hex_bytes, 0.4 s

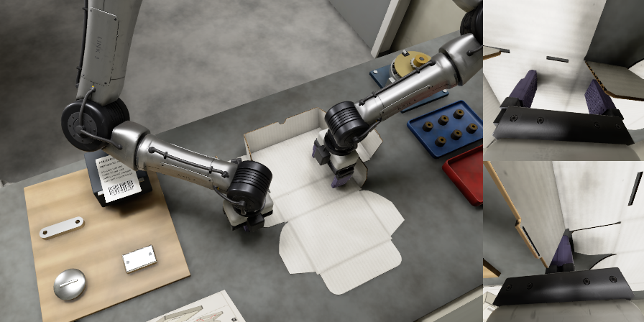R 30 854 362, 0 100 0, 91 0 42, 0. L 235 852 509, 0 100 0, 41 0 -91, 83. Base. Camera 866, 2 85 52, 100 -2 0

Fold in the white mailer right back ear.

8008677BC800800800FFF8008008008008008001C2800800800
